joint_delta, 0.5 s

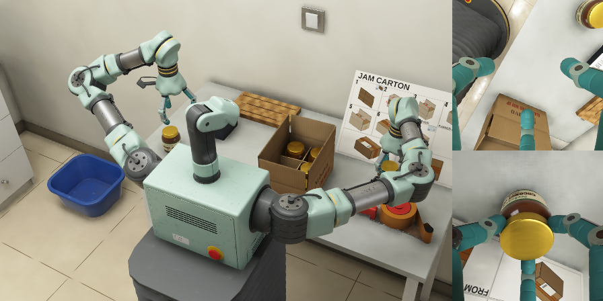R joints 83 43 -78 72 -131 114 80, 588 -327 81, 0 7 -100, 0 100 7, 51, tips 0 -34 145, 28 16 145, -29 17 145. L joints 118 64 -79 124 -115 144 71, 326 304 299, 0 0 -100, 50 87 0, 79, tips 0 48 146, 41 -24 147, -41 -24 147. Torso joints 301. Base. Camera -826 -604 1380, 64 41 -65, 48 -87 -7

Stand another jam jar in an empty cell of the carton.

R611493464486509596453485t500530486i464480478m537478477 L500501501501501500500499t500500500i500500500m500500500 B500500500
